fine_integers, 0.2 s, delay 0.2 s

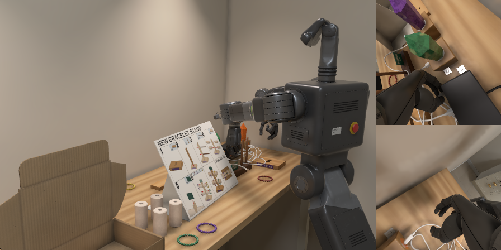R 544 -267 114, 27 25 -93, -74 -56 -36, 32, tips 15 23 124, 24 70 126, 6 70 125, -10 40 66, -22 39 59. L 545 -53 48, 15 -49 -86, 44 -74 51, 4, tips 15 -37 124, 25 -56 125, 7 -56 125, -10 -43 56, -22 -42 51. Base. Camera -883 1184 604, 81 -54 -22, -55 -84 1
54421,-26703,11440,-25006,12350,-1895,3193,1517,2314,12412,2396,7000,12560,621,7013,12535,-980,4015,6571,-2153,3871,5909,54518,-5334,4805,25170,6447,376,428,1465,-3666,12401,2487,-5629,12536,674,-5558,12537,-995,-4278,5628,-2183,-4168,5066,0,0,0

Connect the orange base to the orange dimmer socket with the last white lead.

54455,-26710,11416,-25001,12350,-1899,3218,1514,2278,12426,2389,7029,12547,626,7060,12541,-982,4017,6603,-2133,3872,5912,54276,-5578,4840,25169,6433,445,0,1848,-6631,11013,2075,-4070,11855,512,-4068,11747,-1006,-4300,5622,-2148,-4170,5059,32,11,3
